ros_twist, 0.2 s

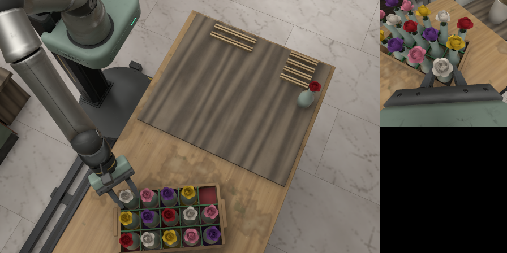R 448 -466 947, 57 -34 -74, -51 -86 0, 42. Base. Camera 665 -517 1946, -14 30 -94, 91 42 0

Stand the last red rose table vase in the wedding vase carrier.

twist: {linear: {x: -0.070, y: 0.045, z: 0.094}, angular: {x: 0.00, y: 0.00, z: 0.00}}
gripper: {position: 0.042}
cmd_vel: {linear: {x: 0.000, y: 0.000}, angular: {z: 0.00}}
